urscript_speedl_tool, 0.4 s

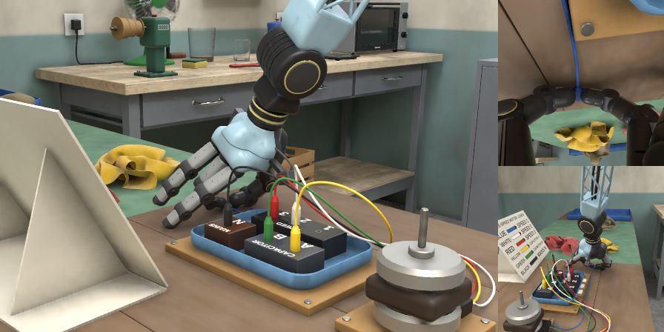R -39 326 1003, -36 88 31, -80 -12 -59, 5, tips 0 -19 156, 30 116 164, 0 9 160, -30 103 173. Base. Camera 333, 0 25 97, 100 -1 0

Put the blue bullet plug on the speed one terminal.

speedl(in_tool([-0.029, 0.004, -0.052, 0.00, 0.00, 0.00]), a=5)
rq_move(255)
set_thumb([0.000, 0.027, -0.017])
set_index([0.000, -0.013, 0.008])
set_middle([0.000, -0.040, -0.029])
set_ring([0.000, -0.008, 0.004])
set_base([0.000, 0.000, 0.000])
